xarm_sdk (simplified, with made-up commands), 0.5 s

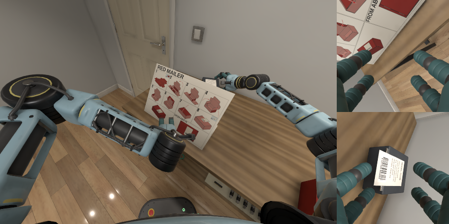R 698 -352 971, 79 28 -54, 57 -2 82, 49, tips 19 -33 131, 19 32 131, -19 33 131, -19 -33 131. L 389 -17 959, 69 -2 -72, -72 3 -69, 50, tips 19 33 131, 19 -34 132, -19 -33 132, -19 32 132. Base. Head -4 48. Camera 132 -7 1365, 66 -4 -75, -7 -100 0
right.set_servo_cartesian([698.4, -352.2, 971.1, 123.5, -10.2, 102.7])
right.set_gripper_position(375)
right.move_thumb(18.6, -33.1, 130.8)
right.move_index(18.6, 32.4, 130.9)
right.move_middle(-18.6, 32.6, 130.8)
right.move_ring(-18.6, -32.5, 130.9)
left.set_servo_cartesian([389.1, -16.6, 958.9, -136.2, 0.1, -91.9])
left.set_gripper_position(381)
left.move_thumb(18.7, 32.7, 131.3)
left.move_index(18.6, -33.5, 131.5)
left.move_middle(-18.6, -33.5, 131.7)
left.move_ring(-18.6, 32.5, 131.5)
base.move(0.0, 0.0, 0.0)
head.move(-3.8, 48.1)

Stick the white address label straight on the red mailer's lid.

right.set_servo_cartesian([703.2, -352.8, 946.2, 117.3, -7.7, 96.8])
right.set_gripper_position(262)
right.move_thumb(18.6, -29.2, 130.9)
right.move_index(18.6, 26.8, 130.9)
right.move_middle(-18.6, 27.0, 130.8)
right.move_ring(-18.6, -26.9, 131.0)
left.set_servo_cartesian([389.6, -16.2, 958.7, -136.2, 0.1, -91.9])
left.set_gripper_position(378)
left.move_index(18.6, -33.2, 131.5)
left.move_middle(-18.6, -33.1, 131.7)
left.move_ring(-18.6, 32.7, 131.6)
base.move(0.0, 0.1, 0.0)
